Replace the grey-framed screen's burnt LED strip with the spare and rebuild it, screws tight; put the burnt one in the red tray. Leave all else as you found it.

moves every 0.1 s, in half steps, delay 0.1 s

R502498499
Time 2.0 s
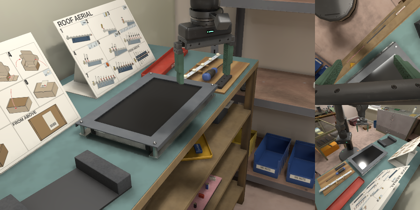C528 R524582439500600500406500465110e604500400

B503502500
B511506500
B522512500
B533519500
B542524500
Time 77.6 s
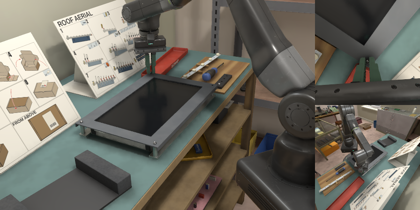C528 R490623550500600499404500472007e536521483

R500498500503384501500
R500498500501384502500
R500498500500382500500
R500498500502382499500
R500498500501384502500
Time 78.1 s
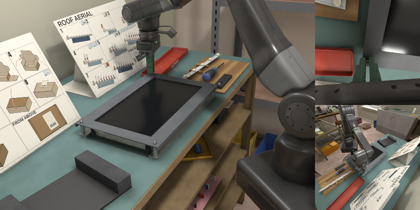C528 R490623550500600500481500402007e536521483

R500498500501384502500
R500498500501384502500
R500498500501384502500
R500498500501384502500
R502498499500384500500
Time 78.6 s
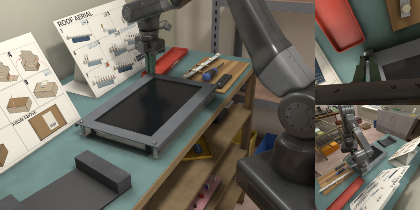C528 R490623550500600500578500438007e537521483

R501498497502384499500
R501498497501384502500
R502498499501388502500
R502498499500408500500
R502498499500434500500
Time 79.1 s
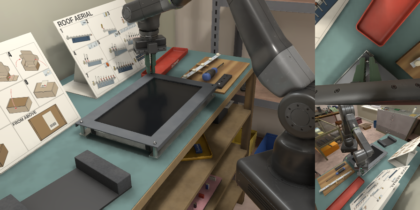C528 R490623550500600500593500537007e537520483

R502496499500464500500
R502494499
hold
R502496499
hold
hold
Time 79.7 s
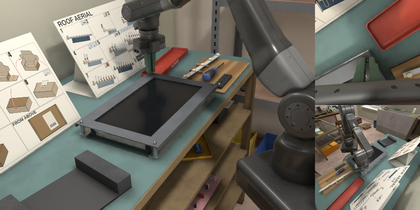C528 R490622550500600500582500557007e537520483

R504484498
R508470498500508500500
R523462497500532500500
R542464493500560500500
R565476490500582500500
R580490489500596500500
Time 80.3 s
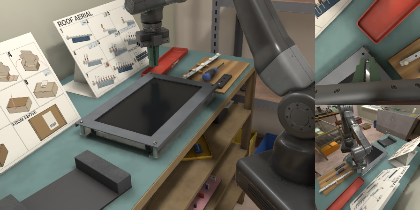C528 R494616549500600500593500536007e541516480

R588498487500604500500
R588498487500606500500
R588498487500604500500
R588500487500604500500
R588500487500604500500
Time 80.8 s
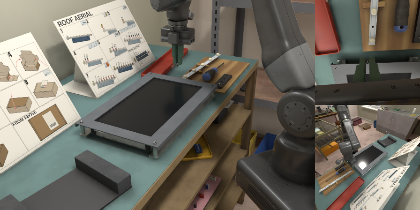C528 R517615546499600500584501445007e554508476

R586498488500604500500
R586498488497604499500
R585500486497604499500
R583510485500604500500
R575524487500602500500
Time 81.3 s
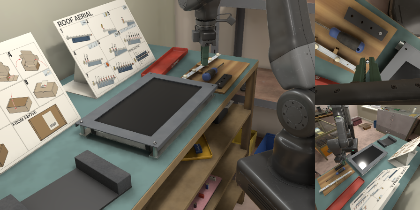C528 R538615544499600500510500401007e565503471

R559534491499586498500
R540540494499564498500
R520532496500536500500
R508520498500514500500
R502510499
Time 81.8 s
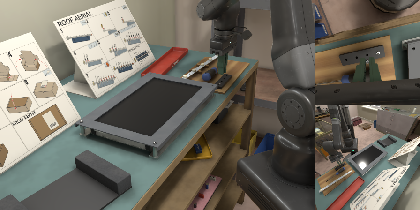C528 R554623541500600500438500422007e569503474

hold
hold
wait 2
R501510497
R501520497
R499522498
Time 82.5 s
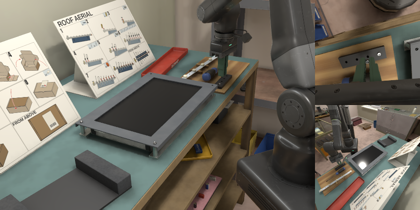C528 R554626541500600500436500423007e568504475

R499518498
R499514498
R502508499
R502504499
hold
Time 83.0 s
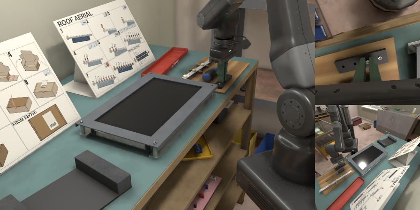C528 R554630541500600500436500423007e567506478

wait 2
R499498498500500500510
R499498498500500500508
hold
R502498499
hold
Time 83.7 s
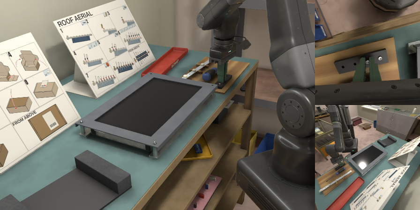C528 R554631541500600500436500423014e567506478

hold
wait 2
R498478496
R494456492500506500500
R473438478500524500500
R446432463500542500500
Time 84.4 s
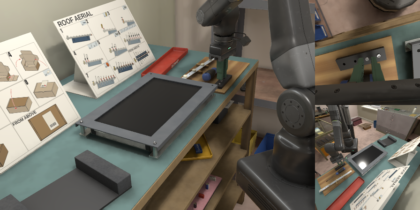C528 R554628541500600500435500424015e568504475

R424444448500552500500
R411464439500558500500
R403482434500560500500
R401494433498558501500
R400500431499558503500
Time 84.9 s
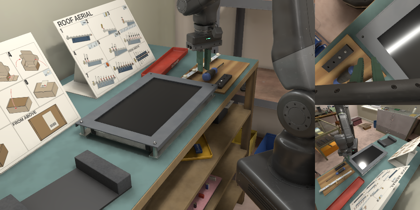C528 R533614527501600500407501463015e566500461

R398500432499558503500
R400500431499558503500
R400502431498558501500
R398502432498558501500
R399500434500558500500
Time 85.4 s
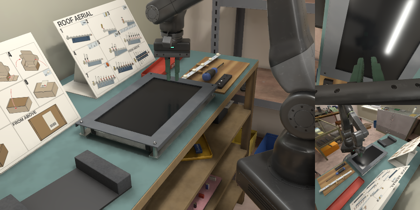C528 R506614509500600500401500517015e557501454

R399500434501558502500
R399500434499558503500
R401500433499558503500
R401500433498558501500
R401500433498558501500
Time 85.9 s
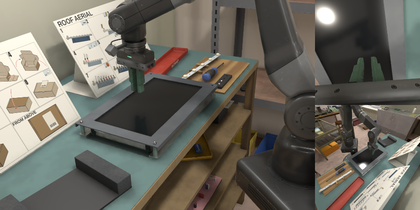C528 R478614490500600501424500566015e544505449

R401500433499558503500
R401498433499558503500
R404500436498556501500
R419512446500550500500
R439520458501540502500
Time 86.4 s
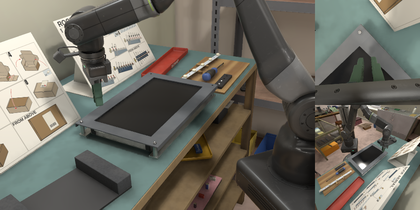C528 R450614472500600500469500595015e527513443

R463520472499526503500
R482514487498516501500
R494506497
hold
R502498499501500502500
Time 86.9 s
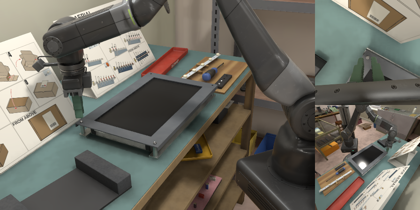C528 R440619466500600500491500600015e520518441

hold
hold
R503514501
R504526500
R504526500
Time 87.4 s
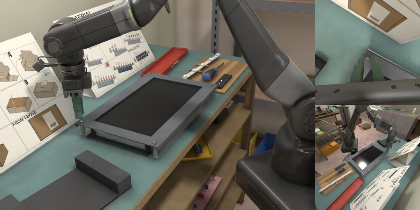C528 R440620465500600500492500600015e519519441

R503516501500500500500
hold
hold
R502498499500500500485
hold
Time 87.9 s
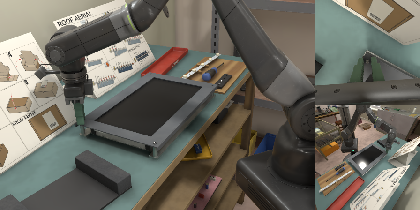C528 R441624466500600500492500600015e518520441

hold
hold
hold
hold
R502498499500452500500
R502498499500402500500
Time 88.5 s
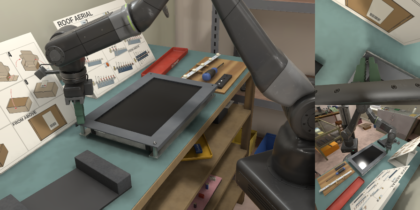C528 R441624466500600500487500599006e518520441

R502498499500384500500
R502498499500384500500
R502498499500384500500
R502498499500384500500
R502498499500384500500
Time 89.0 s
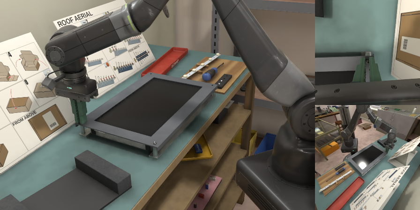C528 R441624466500600500407500536007e518520441

R502498499500384500500
R502498499500384500500
R502498499500384500500
R502498499500384500500
R502498499500384500500
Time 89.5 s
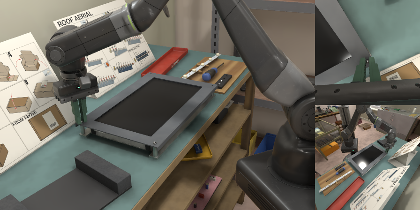C528 R441624466500600500425500434007e518520441

R500498500500384500500
R500498500500384500500
R500498500500384500500
R502498499500384500500
R502498499500384500500
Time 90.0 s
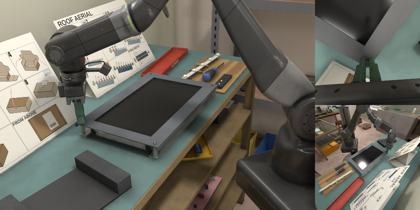C528 R441624466500600500513500401007e518520441

R502498499500382500500
R502498499500382500500
R502498499500384500500
R502498499500384500500
R502498499500384500500
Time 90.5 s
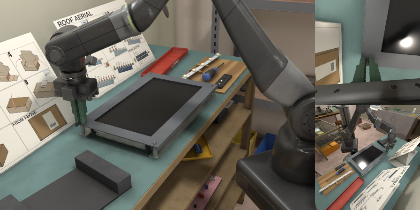C528 R441624466500600500597500477007e518520441

R502498499500384500500
R502498499500384500500
R502498499500384500500
R502498499500388500500
R502498499500408500500
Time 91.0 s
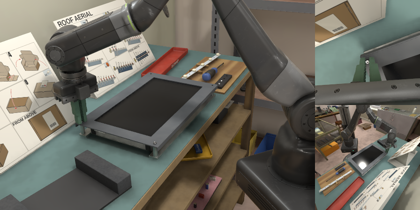C528 R441624466500600500566500576007e518520441

R502498499500434500510
R502498499500464500508
hold
hold
R502498499500508500500
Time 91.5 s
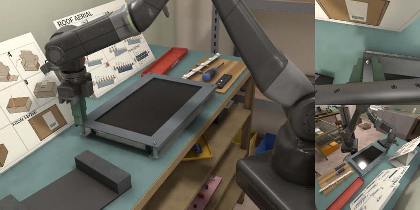C528 R441624466500600500529500596016e518520441

R503500501500548500500
R503500501500592500500
R503498501500612500500
R502498499500616500500
R502498499500616500500
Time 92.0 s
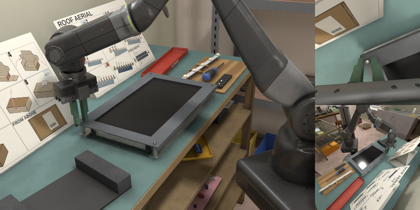C528 R441624466500600500583500556015e518520441

R502498499500616500500
R502498499500616500500
R502498499500616500500
R503498501500616500500
R503498501500616500500
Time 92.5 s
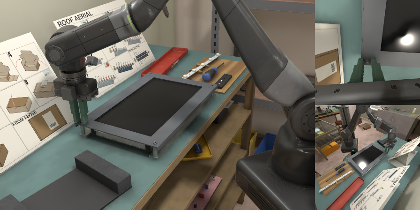C528 R441624465500600500588500452015e518520441

R502498499500618500500
R502500499500618500500
R502500499500616500500
R503498501500616500500
R503498501500616500500
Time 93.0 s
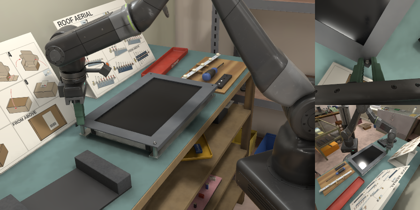C528 R441624465500600500498500400015e518520441

R502498499500616500500
R500498500500616500500
R500498500500616500500
R503498501500616500500
R502498499500616500500
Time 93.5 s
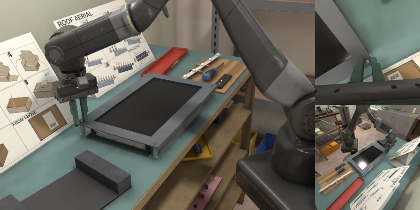C528 R440624466500600500410500456015e518520441

R502498499501616502500
R502500499501616502500
R503498501500616500500
R503498501498616501500
R502498499498616501500
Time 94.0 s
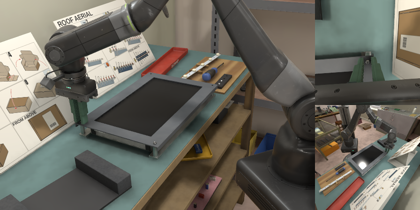C528 R441624466500600500419500559015e518520441

R502498499500612500500
R502500499500592500500
R502500499500566500485
R503498501500536500500
hold
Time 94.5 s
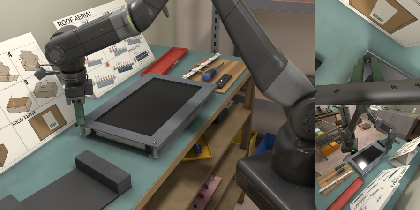C528 R441624465500600500486500599015e518520441

hold
hold
hold
R502498499500452500500
R502498499501404502500
R502498499501386502500
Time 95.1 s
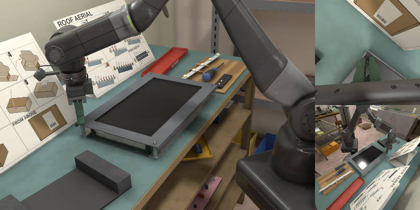C528 R441624466500600500467500594007e518520441

R503498501500384500500
R503498501500384500500
R503498501500384500500
R503498501500384500500
R503498501500384500500
